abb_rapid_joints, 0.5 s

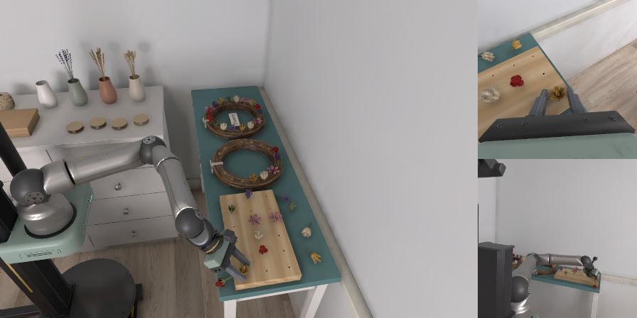R joints -21 87 -93 99 -57 -66 -58, 657 -319 55, 63 -32 -71, -46 -89 0, 38. Torso joints 440. Base. Camera 541 -793 928, 14 73 -67, 98 -17 2
MoveAbsJ [-20.5,86.6,-93.1,98.8,-56.8,-65.7,-58.3], vmax, fine, tool0;
g_MoveTo 38.1;
Set_torso [440.4];
Set_base [0.0,0.0,0.0];

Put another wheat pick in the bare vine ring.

g_MoveTo 30.6;
Set_base [-0.1,0.0,0.0];
